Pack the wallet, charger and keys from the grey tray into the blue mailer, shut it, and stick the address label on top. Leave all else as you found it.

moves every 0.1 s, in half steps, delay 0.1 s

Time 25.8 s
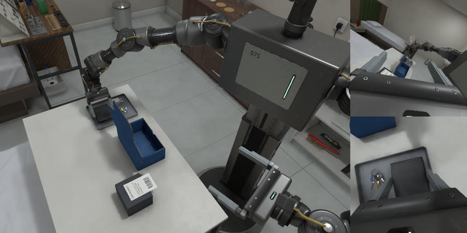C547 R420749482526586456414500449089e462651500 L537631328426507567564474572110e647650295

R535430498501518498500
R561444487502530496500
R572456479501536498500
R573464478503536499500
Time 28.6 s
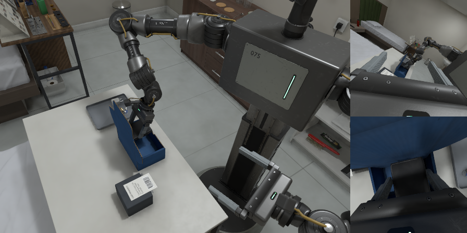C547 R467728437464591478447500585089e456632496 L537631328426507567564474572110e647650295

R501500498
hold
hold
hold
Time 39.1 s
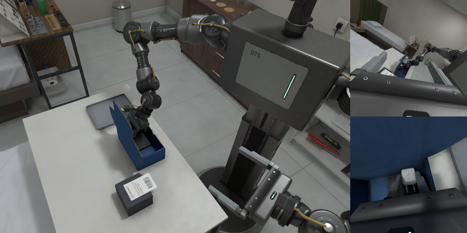C547 R456745440448579467447500585035e467650514 L537631328426507567564474572110e648650295

R500506500500500500512
hold
R500500500
hold
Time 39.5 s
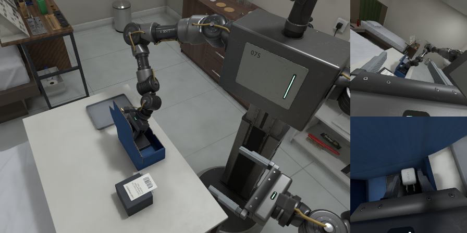C547 R456747440448579467447500585047e467651513 L537631328426507567564474572110e648650295

R500498500
R502486501
R504470502
R507444504
R507424508500502500519
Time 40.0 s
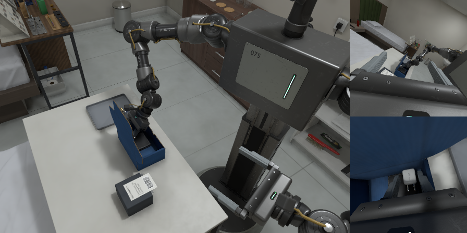C547 R456742440448579467447500585047e467650514 L537631328427507567564474572110e648650295

R502420526500510500500
R492432545500522500500
R482456559500532500500
R476480566500536500500
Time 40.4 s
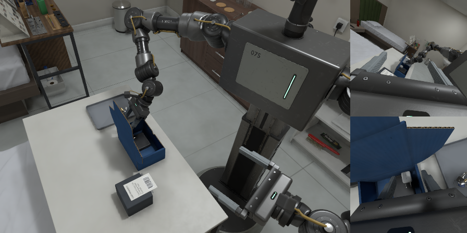C547 R456727447444579473456500590066e468639521 L537631328427507567564474572110e648650295

R475498573500538500500
R474506574500540500500
R475512573501540498500
R475516573501540498500
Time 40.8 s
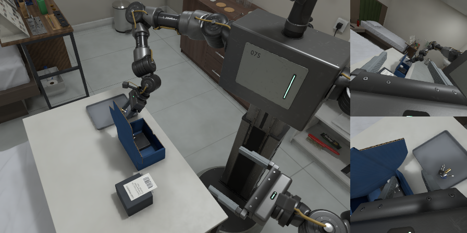C547 R451726461439579488482501598066e469635525 L537631328427507567564474572110e648650295

R477520574502540501500
R477526574502540501500
R477534574502540501500
R478538572501540498500
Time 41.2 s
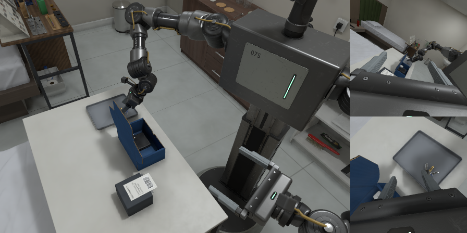C547 R446731476438579506510501599066e469636524 L537631328426507567564474572110e648650295

R479538568501536498500
R483538561500532500500
R487530545502524501500e493510487
R494518528502516501500
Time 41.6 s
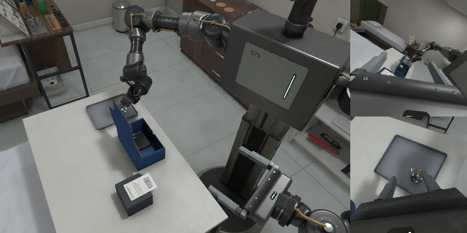C547 R442739490442579521534500594066e468638523 L537631328426507567564474572110e648650295

R496506512
hold
hold
hold
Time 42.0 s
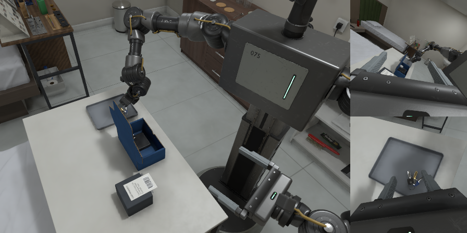C547 R441740492443578524539500592066e468639521 L537631328426507567564474572110e648650295

hold
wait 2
R497506501500500500460
R496512500498500499460
R492522502500498500460
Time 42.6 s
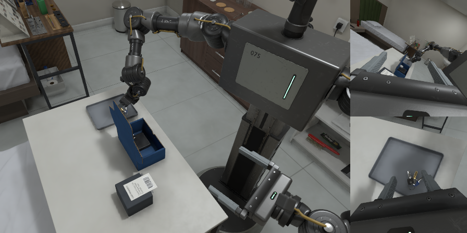C547 R441741492443578524539500592065e468639521 L537631328426507567564474572110e648650295

R487530502500498500465
R485536503500496500500
R483538502
R484536505
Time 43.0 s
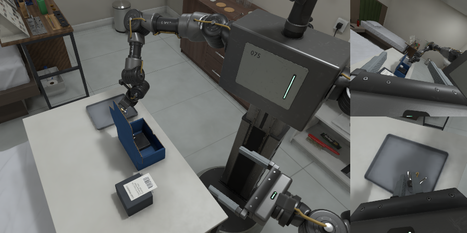C547 R438746492443579523537500593016e468641520 L537631328426507567564474572110e648650295

R486530504
R489522503
R495514502
R497506501
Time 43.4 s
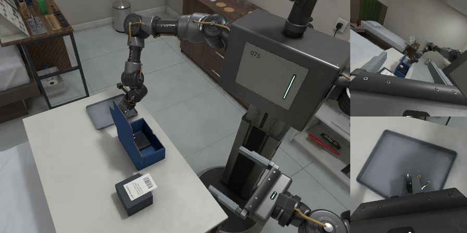C547 R435753493442579523537500593016e467644518 L537631328426507567564474572110e648650295

R499502502
hold
R500500500
R500500500500500500491
hold
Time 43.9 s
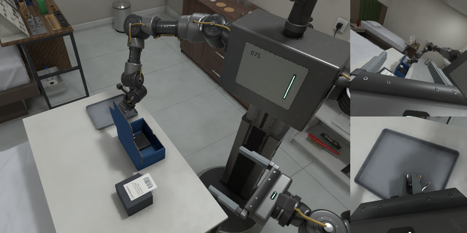C547 R435754494442579523537500593016e467645518 L537631328426507567564474572110e648650295

hold
hold
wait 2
R500498500500500500497
R503486499
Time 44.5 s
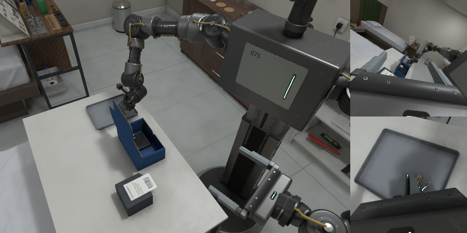C547 R435754494442579523537500593008e467645518 L537631328426507567564474572110e648650295

R505470496
R509446491500496500500
R514426482500490500500
R522430464500480500500
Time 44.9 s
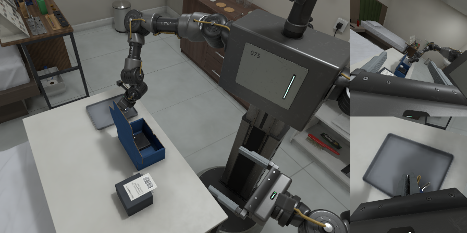C547 R436746492442579521535500594008e468641521 L537631328427507567564474572110e648650295

R526444443500470500500
R529460434500462500500
R528468431500460500500
R527474433500462500500
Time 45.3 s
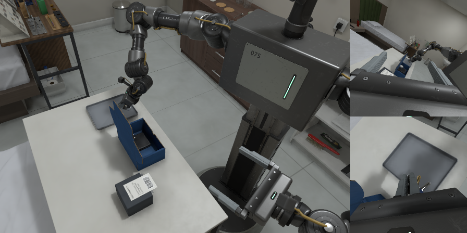C547 R441735481439579508513500599008e470635525 L537631328427507567564474572110e648650295

R527476433500462500500
R529478434500460500500
R529482432500460500500
R529484432498460499500
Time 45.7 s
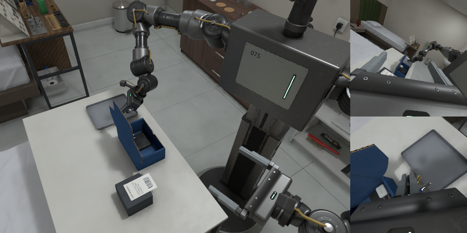C547 R447730467439579491485499599008e471634527 L537631328427507567564474572110e648650295

R529486432498460499500
R531490433500462500500
R531494433500462500500
R531496433498460499500e490508481
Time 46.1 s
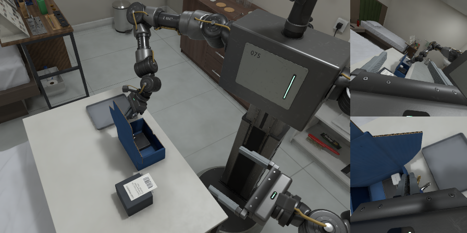C547 R454728453444579475459499591008e470636526 L537631328427507567564474572110e648650295

R531498433498460499500
R530500435499462502500
R532506436500462500500
R532508436500460500500
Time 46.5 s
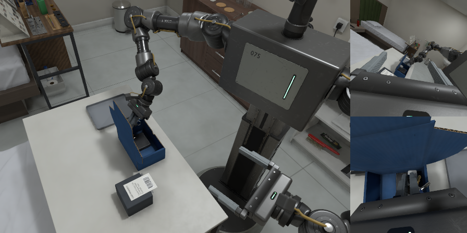C547 R460728439453579460435500576008e468638522 L537631328426507567564474572110e648650295

R534508436498462499500
R532508440498464499500
R528508447500468500500
R521508461500476500500
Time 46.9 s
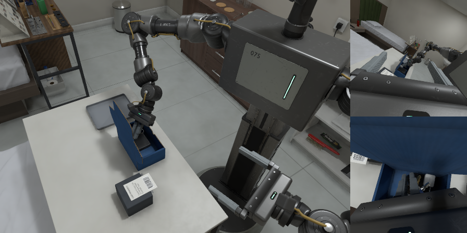C547 R467730426466579449417500556008e465642516 L537631328426507567564474572110e648650295

R512504477500484500500
R508502489
hold
hold
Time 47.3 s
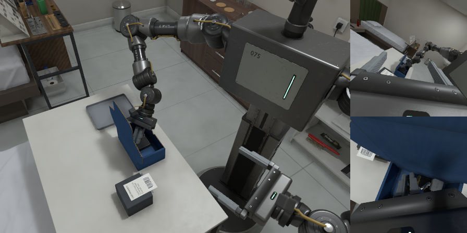C547 R469731422471579446412500547008e464644512 L537631328426507567564474572110e648650295

hold
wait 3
R498508499
R496522498
R495542497
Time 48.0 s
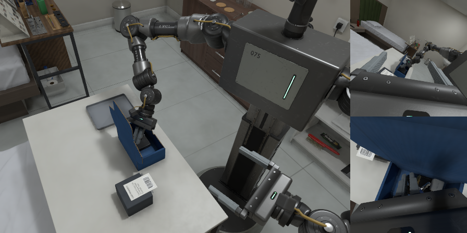C547 R469732421471579446412500547008e464644512 L537631328426507567564474572110e648650295

R495558497
R492564498
R495558497e500530475
R496544498
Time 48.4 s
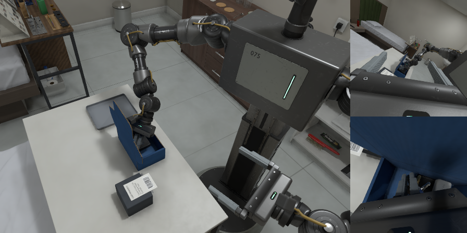C547 R467744421471579446412500547008e465651509 L537631328426507567564474572110e648650295

R496528498
R498516499
R500506500500500500511
hold
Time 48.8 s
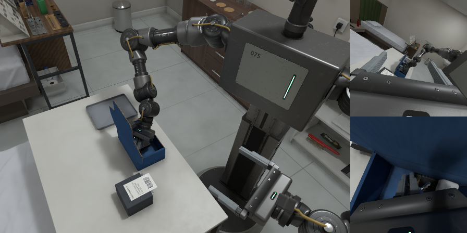C547 R467750420471579446412500547008e465654505 L537631328426507567564474572110e648650295

hold
hold
R500496500
R502488501
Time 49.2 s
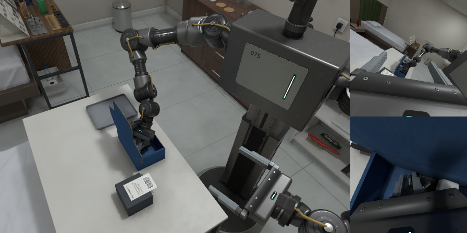C547 R467750420471579446412500547019e465655505 L537631328426507567564474572110e648650295

R504474502
R505452503
R506432506500500500521
R508420506
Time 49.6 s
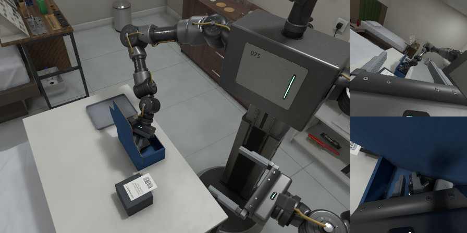C547 R468742421471579446412500547019e464651507 L537631328427507567564474572110e648650295

R509424505
R505440503
R502464501
R500484500
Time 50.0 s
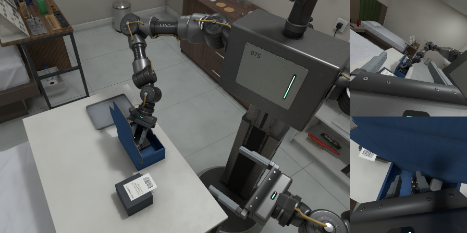C547 R469728422471579446412500547040e464643513 L537631328427507567564474572110e648650295

hold
hold
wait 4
B496500500
B485500500
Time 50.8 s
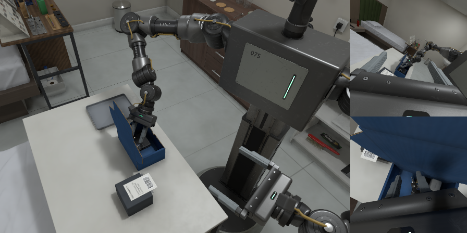C547 R469727422471579446412500547040e464642514 L537631328426507567564474572110e648650295

R502498501 B470500499
B457500496
R509492509 B448501495
B444501496
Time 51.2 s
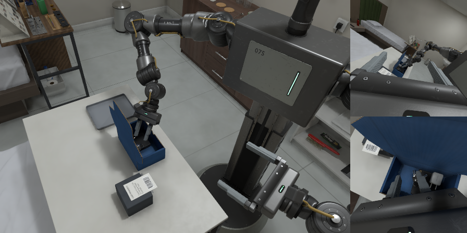C547 R476728428472579446411500546040e471642521 L545631335426507567563473573110e656650304

B445501498
B452500500
B463500500
B477501500
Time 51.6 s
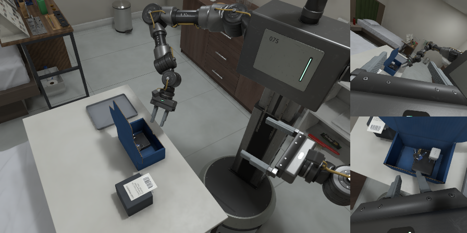C547 R492727447471579445412500547040e487642538 L561630354426507567564474573110e671650320

B493501497
B503501490
B509500478
B513500463
